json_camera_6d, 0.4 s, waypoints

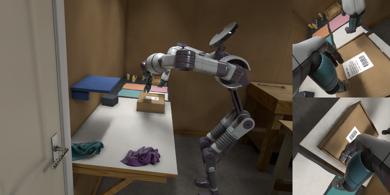R 141 -140 1949, -35 46 81, -25 79 -56, 55, tips 21 21 153, 30 95 155, 6 96 154. L 19 -72 1773, -7 95 31, -6 31 -95, 55, tips 21 -21 153, 30 -96 155, 6 -96 155. Base. Camera 1509, 7 -95 -32
{"right": {"position": [0.141, -0.140, 1.949], "rotation": [0.903, 0.397, 0.163, -0.248, 0.793, -0.556], "gripper": 0.055, "thumb": [0.021, 0.021, 0.153], "index": [0.030, 0.095, 0.155], "middle": [0.006, 0.096, 0.154]}, "left": {"position": [0.019, -0.072, 1.773], "rotation": [0.995, 0.089, -0.039, -0.064, 0.306, -0.950], "gripper": 0.055, "thumb": [0.021, -0.021, 0.153], "index": [0.030, -0.096, 0.155], "middle": [0.006, -0.096, 0.155]}, "base": [0.000, 0.000, 0.000]}

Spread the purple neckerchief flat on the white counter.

{"right": {"position": [0.139, -0.144, 1.951], "rotation": [0.891, 0.454, -0.020, -0.385, 0.729, -0.567], "gripper": 0.055, "thumb": [0.021, 0.020, 0.153], "index": [0.030, 0.096, 0.155], "middle": [0.006, 0.096, 0.154]}, "left": {"position": [0.019, -0.075, 1.763], "rotation": [0.995, 0.087, -0.039, -0.064, 0.305, -0.950], "gripper": 0.055, "thumb": [0.021, -0.021, 0.153], "index": [0.030, -0.096, 0.155], "middle": [0.006, -0.096, 0.155]}, "base": [0.000, 0.000, 0.000]}
